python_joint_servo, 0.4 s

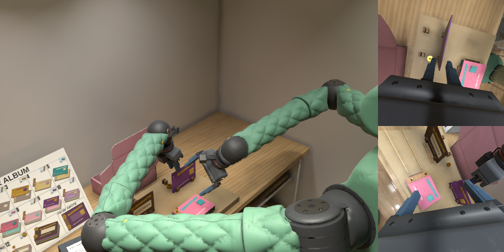R joints 87 19 -97 117 -136 64 10, 672 209 1014, 50 44 -74, 82 4 58, 110. L joints 70 48 -73 99 -95 76 -25, 831 212 968, 10 -32 -94, -95 -31 0, 25. Torso joints 717. Camera -368 818 1942, 75 -42 -51, -50 -87 -2
right.servo_j([1.516, 0.328, -1.702, 2.040, -2.377, 1.114, 0.169])
right.gripper.move(0.110)
left.servo_j([1.224, 0.843, -1.268, 1.723, -1.653, 1.324, -0.437])
left.gripper.move(0.025)
torso.move(0.717)

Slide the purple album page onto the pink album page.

right.servo_j([1.570, 0.362, -1.742, 2.052, -2.352, 0.999, -0.020])
